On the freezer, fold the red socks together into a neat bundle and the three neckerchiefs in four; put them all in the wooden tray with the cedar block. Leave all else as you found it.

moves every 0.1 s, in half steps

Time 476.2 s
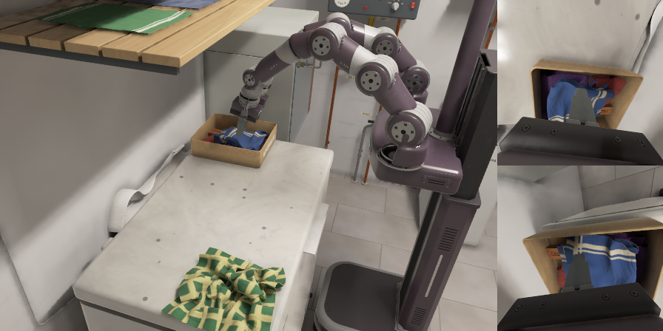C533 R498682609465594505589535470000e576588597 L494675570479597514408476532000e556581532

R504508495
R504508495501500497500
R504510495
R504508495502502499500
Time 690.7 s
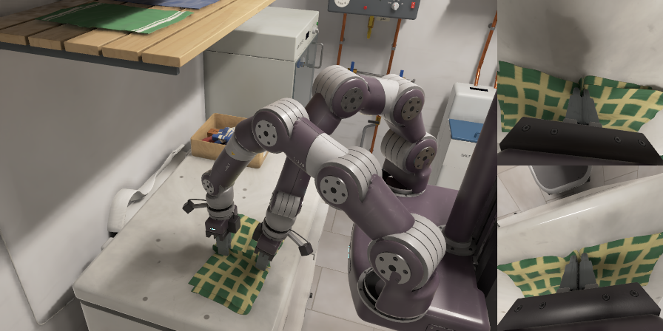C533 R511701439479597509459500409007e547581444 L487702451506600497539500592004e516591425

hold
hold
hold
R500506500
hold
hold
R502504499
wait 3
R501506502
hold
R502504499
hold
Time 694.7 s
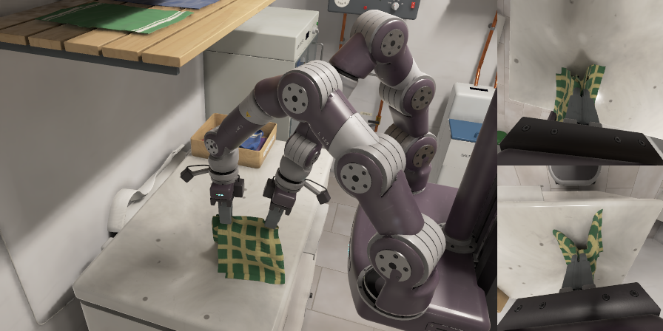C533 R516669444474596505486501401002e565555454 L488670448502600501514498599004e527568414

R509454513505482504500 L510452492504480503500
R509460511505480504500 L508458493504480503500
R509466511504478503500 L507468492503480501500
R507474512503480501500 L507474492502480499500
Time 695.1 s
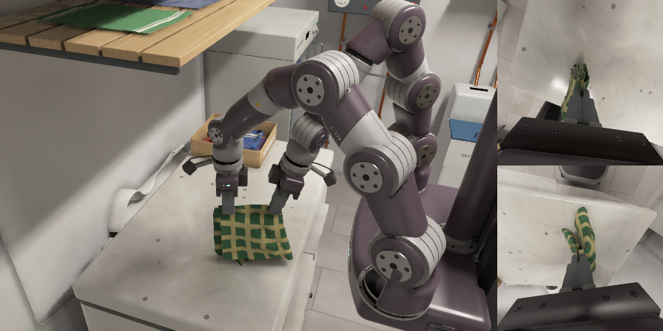C533 R517660446471596503502504400002e574550458 L490661446501600505499495600004e532562409

R504478511503480501500 L507478492502478499500
R506480511504478500500 L507480492504478500500
R507482512504476500500 L509482491504478500500
R506482511504478500500 L510482490502478499500
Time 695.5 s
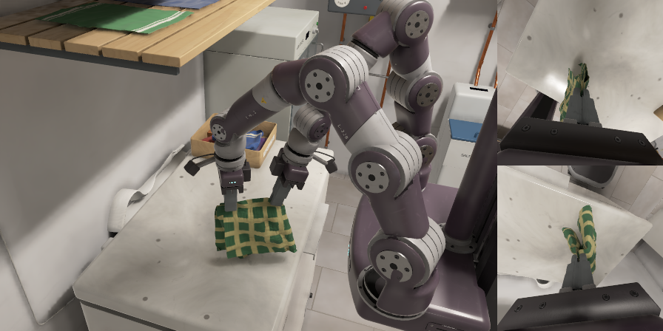C533 R518656449471596501518506402002e578548461 L491657444500600507482493598004e535559406

R504484511504478500500 L510484490502478499500
R502486512504476500500 L509484491504478500500
R502486512503476501500e516500512 L509486491504478500500
R502486512503478501500e516500512 L510486490504476500500
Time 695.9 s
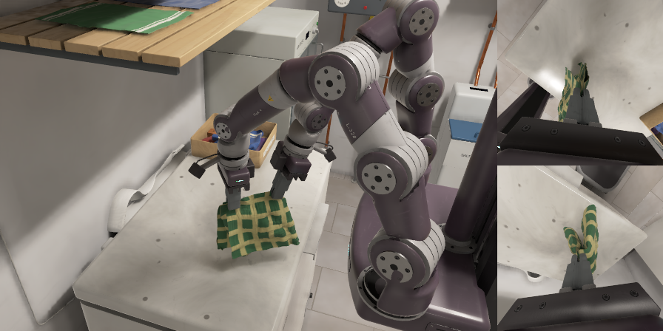C533 R518653452471596498535509407002e581547463 L493654442499599510465490593004e538557403

R501488511504478500500e512498509 L510486490504476500500
R501488511504476500500e507498508 L510486492504478498500
R500488512504476500500e507498508 L510488492502478499500
R498488513504476500500 L510488492502478499500
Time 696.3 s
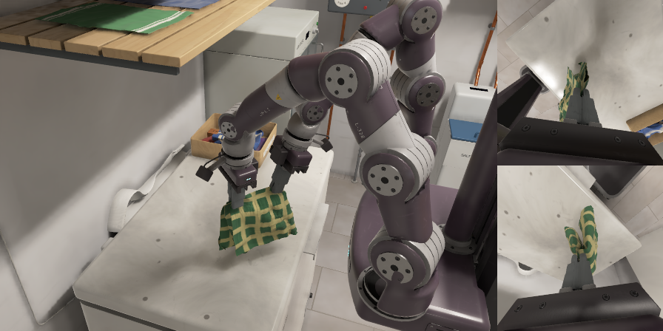C533 R518651455471596496551512415002e584547464 L494652440497599513449488585004e541555400

R497488511504476500500 L510486492504478498500
R495488512504478500500 L508486493504478500500
R495488512504478500500 L509488495504478500500
R497488511504478500500 L511488494504478498500
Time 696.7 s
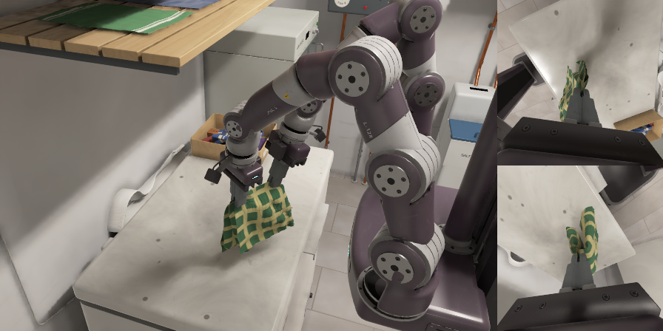C533 R517649457473596494564514424002e584547466 L496649439496599515437486576004e544553397

R497490511504478500500 L511488494504478498500
R494490510504478500500 L511488496504478500500
R496490509504480500500 L511490496504480498500
R496490509504480500500 L510490497504480498500
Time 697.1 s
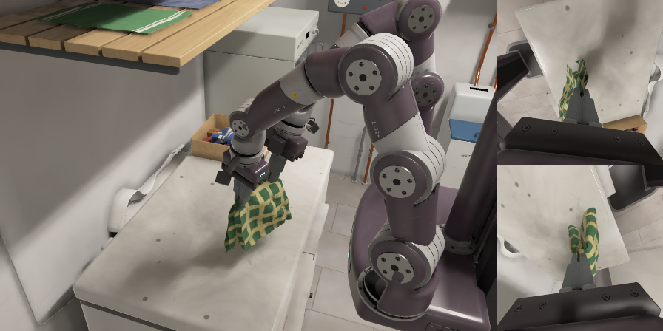C533 R515646460474596493577516438002e584547466 L498647438494598518423485562004e547551395

R495492507504480498500 L511492496504480498500
R495494507504482498500 L511492496503482501500
R495492507504482500500 L510490497503482501500
R497492506503482501500 L511492499504482498500
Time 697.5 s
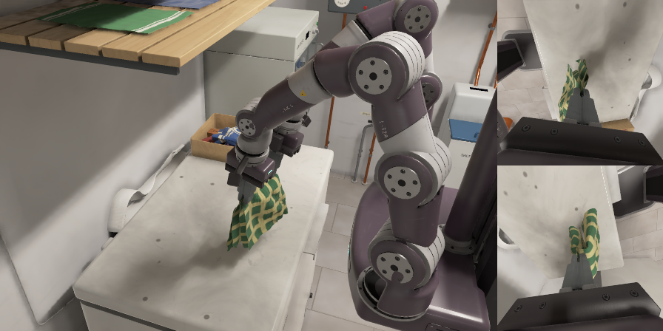C533 R514645462476597492585517450002e583547467 L500645438492598519415483550004e550550393

R497494506502482499500 L511492499504482498500
R496494505504484500500 L510492497502484499500
R496494505504484500500 L508494498502486499500
R496494505502484499500 L509494500504486500500
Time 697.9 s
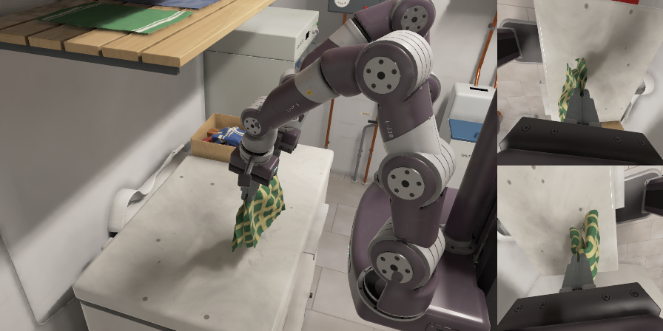C533 R513644463478597491591517461002e582547467 L502644438491597520410483539004e552549391

R496496505502486499500 L509494500504486500500
R497496504503488501500 L509496500502488499500
L506496499500492500500
hold
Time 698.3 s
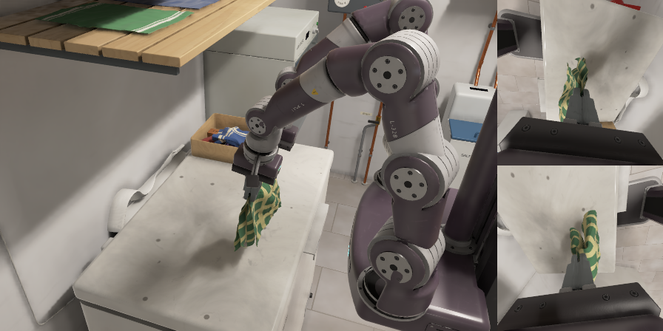C533 R512644464479597491593517468002e581548468 L503644438489597521407483532004e554549390

hold
hold
hold
hold
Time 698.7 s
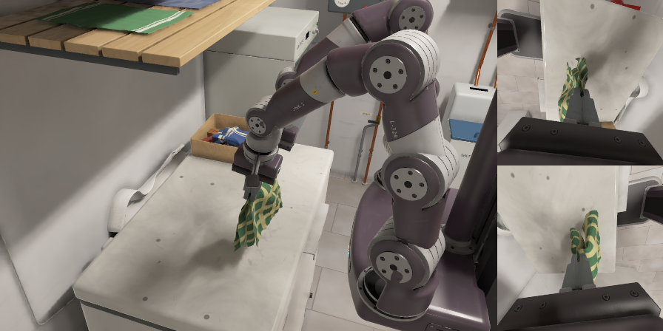C533 R512644464479597491593517468002e581548468 L503644438489597521407483532004e554549390

hold
hold
hold
hold
hold
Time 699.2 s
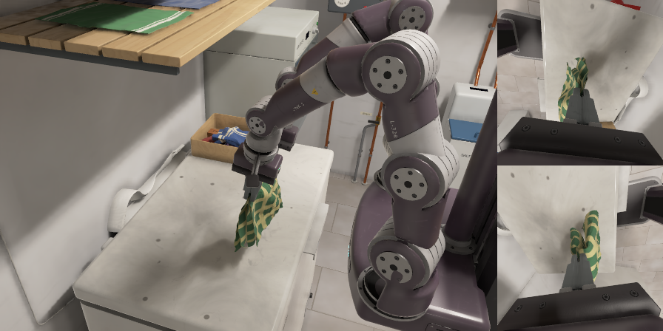C533 R512644464479597491593517468002e581548468 L503644438489597521407483532004e554549390

B500499500
B500494500
B500485500
R503498505500498500500 B499476500
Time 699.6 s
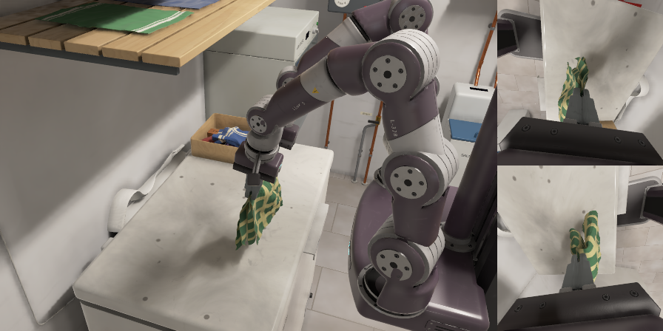C533 R513644467479597491593517468002e582548471 L504644441489597521407483532004e555549393

B499469500
B499461500
B500454500
B500448501
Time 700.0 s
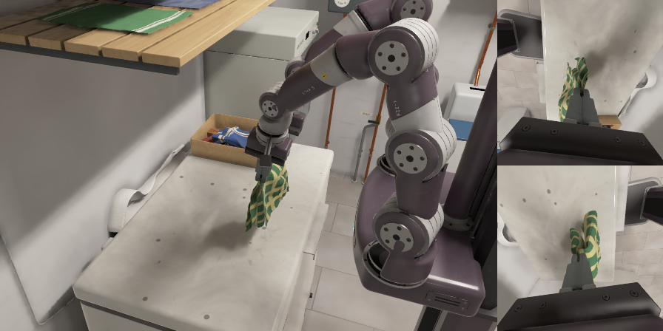C533 R518643482479597491593517468002e588548486 L509644456489597521407483532004e561549409

B499443501
R503500501 B498438500
B499435500
B499433500
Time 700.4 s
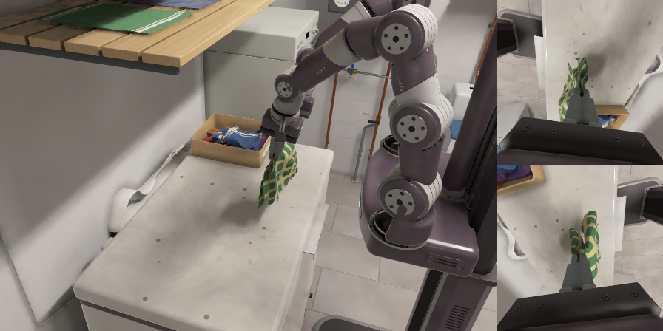C533 R529644511479597491593517468002e597548511 L520643485489597521407483532004e570549434

B499431500
B499432500
B499432501
B499433501
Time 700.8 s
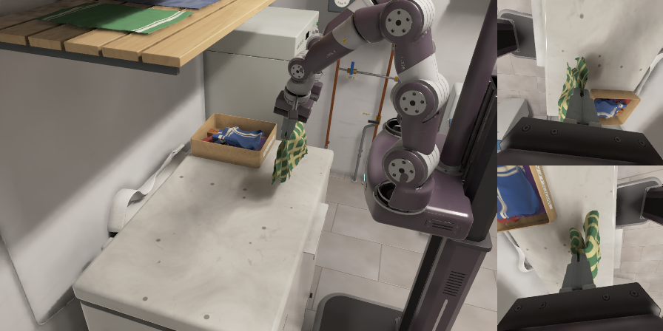C533 R539644540479597490593517469002e607548540 L530644514489597521407483532004e580549463

B499437500
B499441500
B499446500
B499453500
